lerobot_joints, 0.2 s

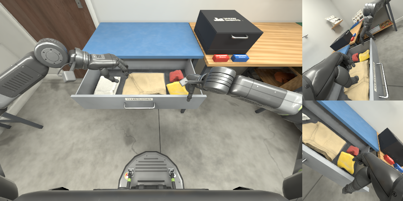R joints 79 57 -74 127 45 -78 69, 484 -188 174, 4 3 -100, 100 4 4, 94, tips 15 -8 124, 21 101 126, 4 101 125, -13 102 122, -27 98 106. L joints 77 60 -57 115 99 -53 -15, 480 135 273, 13 -28 -95, -42 85 -31, 31, tips 15 -24 124, 21 -69 125, 4 -70 125, -12 -71 121, -28 -72 109. Torso joints 187. Base. Head 0 48. Camera 148 0 598, 54 0 -84, 0 -100 0
{"right_j1.pos": 79.1, "right_j2.pos": 56.8, "right_j3.pos": -74.2, "right_j4.pos": 126.9, "right_j5.pos": 45.1, "right_j6.pos": -78.2, "right_j7.pos": 68.8, "right_grip.pos": 98, "right_thumb_x.pos": 14.8, "right_thumb_y.pos": -7.7, "right_thumb_z.pos": 124.0, "right_index_x.pos": 21.1, "right_index_y.pos": 101.3, "right_index_z.pos": 125.5, "right_middle_x.pos": 4.2, "right_middle_y.pos": 101.3, "right_middle_z.pos": 125.3, "right_ring_x.pos": -12.6, "right_ring_y.pos": 102.2, "right_ring_z.pos": 121.7, "right_little_x.pos": -26.8, "right_little_y.pos": 97.6, "right_little_z.pos": 105.7, "left_j1.pos": 76.8, "left_j2.pos": 60.0, "left_j3.pos": -57.3, "left_j4.pos": 114.9, "left_j5.pos": 98.5, "left_j6.pos": -52.9, "left_j7.pos": -15.2, "left_grip.pos": 32, "left_thumb_x.pos": 15.0, "left_thumb_y.pos": -23.8, "left_thumb_z.pos": 124.3, "left_index_x.pos": 21.1, "left_index_y.pos": -69.4, "left_index_z.pos": 125.0, "left_middle_x.pos": 3.9, "left_middle_y.pos": -69.7, "left_middle_z.pos": 125.0, "left_ring_x.pos": -12.4, "left_ring_y.pos": -70.8, "left_ring_z.pos": 121.4, "left_little_x.pos": -27.8, "left_little_y.pos": -72.4, "left_little_z.pos": 109.3, "t1.pos": 187.0, "forward.pos": 0.0, "left.pos": 0.0, "turn_left.pos": 0.0, "pan.pos": -0.1, "tilt.pos": 48.0}

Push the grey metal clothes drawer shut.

{"right_j1.pos": 78.8, "right_j2.pos": 56.1, "right_j3.pos": -74.4, "right_j4.pos": 127.7, "right_j5.pos": 44.0, "right_j6.pos": -79.0, "right_j7.pos": 69.9, "right_grip.pos": 92, "right_thumb_x.pos": 14.8, "right_thumb_y.pos": -2.7, "right_thumb_z.pos": 124.0, "right_index_x.pos": 21.1, "right_index_y.pos": 97.3, "right_index_z.pos": 125.5, "right_middle_x.pos": 4.2, "right_middle_y.pos": 97.3, "right_middle_z.pos": 125.3, "right_ring_x.pos": -12.6, "right_ring_y.pos": 98.2, "right_ring_z.pos": 121.7, "right_little_x.pos": -27.8, "right_little_y.pos": 92.6, "right_little_z.pos": 107.7, "left_j1.pos": 76.8, "left_j2.pos": 60.0, "left_j3.pos": -57.3, "left_j4.pos": 115.0, "left_j5.pos": 98.6, "left_j6.pos": -52.9, "left_j7.pos": -15.2, "left_grip.pos": 33, "left_thumb_x.pos": 15.1, "left_thumb_y.pos": -23.3, "left_thumb_z.pos": 124.3, "left_index_x.pos": 21.1, "left_index_y.pos": -69.5, "left_index_z.pos": 125.0, "left_middle_x.pos": 3.9, "left_middle_y.pos": -69.8, "left_middle_z.pos": 124.9, "left_ring_x.pos": -12.4, "left_ring_y.pos": -70.8, "left_ring_z.pos": 121.3, "left_little_x.pos": -27.9, "left_little_y.pos": -72.6, "left_little_z.pos": 109.3, "t1.pos": 187.0, "forward.pos": 0.2, "left.pos": 0.0, "turn_left.pos": 0.0, "pan.pos": -0.1, "tilt.pos": 48.0}
